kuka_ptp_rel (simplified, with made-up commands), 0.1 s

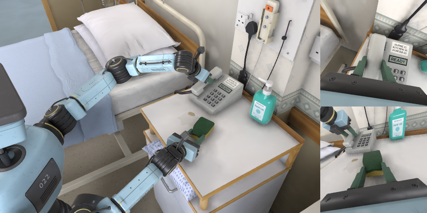R joints 84 -23 -83 41 -81 19 -20, 530 356 28, 33 91 -27, 94 -34 0, 44. L joints 114 70 -99 75 59 -83 -122, 518 644 82, 39 54 -74, 82 -57 1, 40. Torso joints 107. Camera 643 -300 812, -26 68 -69, 95 30 -6

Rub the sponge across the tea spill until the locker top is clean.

R: PTP_REL {A1 -0.27, A2 0.39, A3 0.83, A4 -0.25, A5 0.65, A6 0.57, A7 -1.59}
R: GRIP(42.7)
L: GRIP(34.0)
